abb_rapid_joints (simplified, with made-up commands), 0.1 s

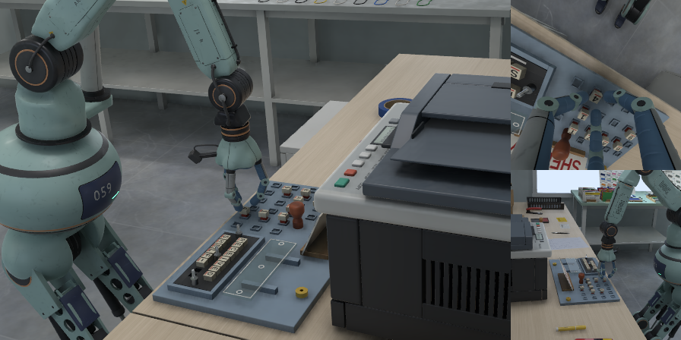R joints -7 33 121 0 19 -84, 387 53 57, -1 2 -100, -1 100 2, 27, tips 0 -22 147, 19 11 147, -19 11 147. Torso joints 272. Base. Camera 1126 -1231 811, -44 80 -42, 89 44 -9
MoveAbsJ [-6.7,32.9,120.8,-0.1,18.5,-83.7], v10, fine, tool0;
g_MoveTo 27.2;
Set_thumb [0.0,-21.5,146.5];
Set_index [19.0,10.7,146.5];
Set_middle [-18.5,10.9,147.1];
Set_torso [271.9];
Set_base [0.0,0.0,0.0];

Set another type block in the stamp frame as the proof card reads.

MoveAbsJ [-6.8,34.3,120.6,-0.1,17.3,-83.6], v60, fine, tool0;
g_MoveTo 27.4;
Set_thumb [0.0,-21.6,146.5];
Set_index [19.1,10.5,146.8];
Set_middle [-18.4,10.9,147.1];
Set_base [-0.1,0.2,0.0];
